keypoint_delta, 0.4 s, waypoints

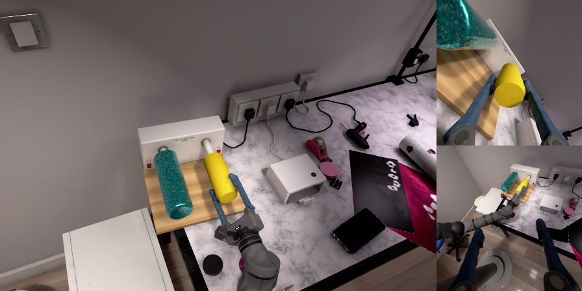R 372 447 186, -59 69 41, 56 0 83, 124. L 79 745 521, -34 0 94, 66 -71 25, 61. Camera 849, 6 74 67, 100 -8 0

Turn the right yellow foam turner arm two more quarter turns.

R500500500 L500501500517481506482520493
